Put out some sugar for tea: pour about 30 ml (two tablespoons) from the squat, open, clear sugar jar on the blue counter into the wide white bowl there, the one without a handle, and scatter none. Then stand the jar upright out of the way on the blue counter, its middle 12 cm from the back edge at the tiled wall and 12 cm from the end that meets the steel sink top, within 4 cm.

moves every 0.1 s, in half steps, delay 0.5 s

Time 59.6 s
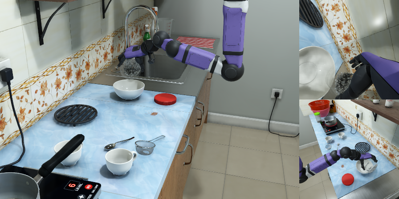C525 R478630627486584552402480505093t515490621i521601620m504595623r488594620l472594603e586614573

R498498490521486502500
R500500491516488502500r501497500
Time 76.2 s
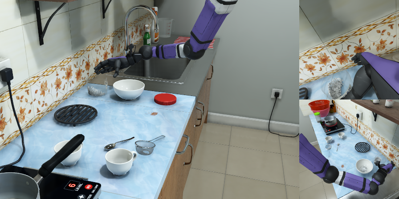C525 R447642641446549432422499562093t515478616i522615612m504617616r487617613l472612590e552603611

hold
hold
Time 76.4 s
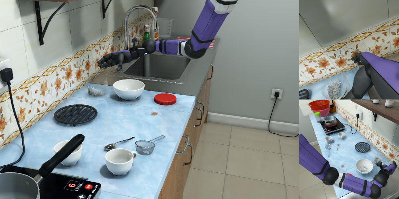C525 R451634646446550432422499562093t515478616i522615612m504617616r487617613l472612590e554603615

hold
hold
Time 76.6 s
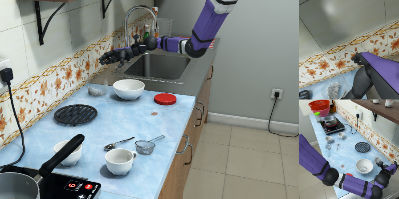C525 R451633647446550432422500562093t515478616i522615612m504617616r487617613l472612590e554602615

hold
hold
